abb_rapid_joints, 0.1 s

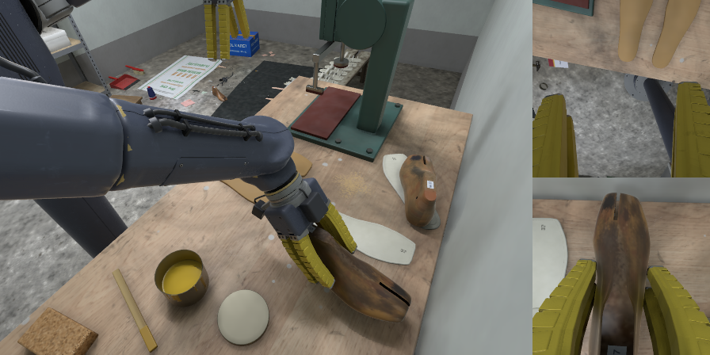R joints 101 20 -131 87 -139 72 -87, 764 -215 72, 53 -31 -79, -51 -86 0, 55. L joints 109 41 -96 113 -110 110 -151, 516 188 282, 0 0 -100, -12 -99 0, 110. Camera 711 -459 532, -15 69 -71, 99 15 -6
T_ROB_R: MoveAbsJ [101.1,19.8,-131.2,86.9,-139.4,72.5,-86.8], vmax, fine, tool0;
T_ROB_R: g_MoveTo 55.3;
T_ROB_L: MoveAbsJ [109.3,41.0,-96.2,113.1,-109.6,110.0,-151.0], vmax, fine, tool0;
T_ROB_L: g_MoveTo 110.1;

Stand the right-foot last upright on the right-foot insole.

T_ROB_R: MoveAbsJ [100.2,15.8,-129.9,83.2,-137.5,72.2,-88.7], vmax, fine, tool0;
T_ROB_R: g_MoveTo 45.5;
T_ROB_L: MoveAbsJ [109.4,41.0,-96.2,113.2,-109.6,110.0,-150.9], vmax, fine, tool0;
